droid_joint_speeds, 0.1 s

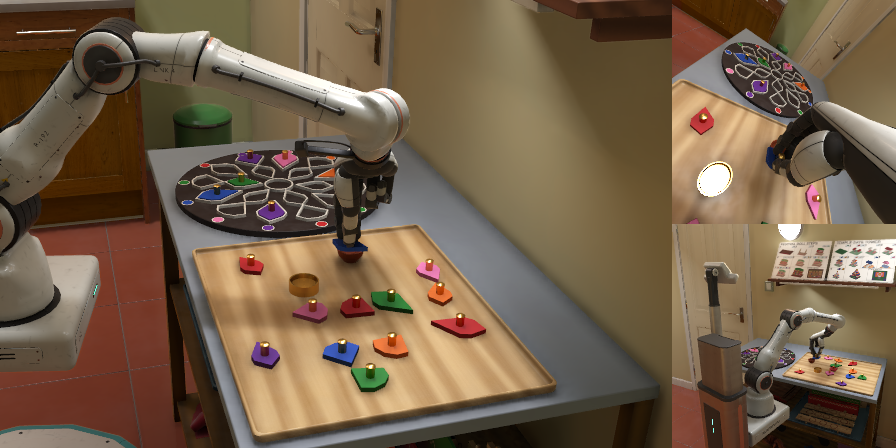R joints 10 33 74 6 99 -137, 660 22 86, -1 0 -100, 2 100 0, 4, tips 22 53 176, 33 80 178, 9 77 178, -14 59 81, -31 59 73. Torso joints 359. Base. Camera 508 -1400 789, 8 90 -43, 100 -8 2

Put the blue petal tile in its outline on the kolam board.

[-0.20, -0.53, 0.78, 0.66, -1.25, 1.31, 1.00, 0.000, 0.000, 0.000, 0.000, 0.000, 0.000, 0.000, 0.000, 0.000, 0.000, 0.000, 0.000, 0.000, 0.000, 0.000, 0.000, 0.000, 0.000, 0.00]
